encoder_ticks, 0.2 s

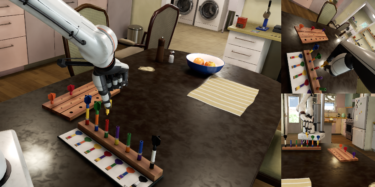R joints -2 -10 137 45 40 -111, 485 125 189, 17 -4 -98, 53 85 6, 0, tips 21 53 176, 23 77 178, 9 64 90, -14 60 79, -31 60 72. Torso joints 460. Camera 102 -638 659, 50 74 -45, 85 -51 11
2028,1930,3605,2556,2503,784,0,21,53,176,23,77,178,9,64,90,-14,60,79,-31,60,72,460

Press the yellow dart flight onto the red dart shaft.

2029,1932,3606,2559,2502,781,0,25,84,163,29,46,164,9,64,89,-14,60,80,-31,60,72,460
